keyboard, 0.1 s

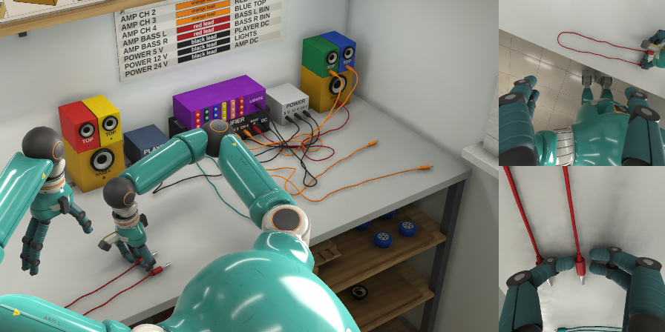R -248 1230 1392, 12 99 11, -68 0 73, 19, tips 0 -18 130, 12 18 130, -12 17 131. L -361 974 1150, 0 100 0, 60 0 80, 126, tips 0 75 145, 12 -74 147, -12 -74 147. Base. Camera 1231, 1 56 83, 100 -2 0

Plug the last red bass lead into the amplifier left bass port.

R> d1 x9
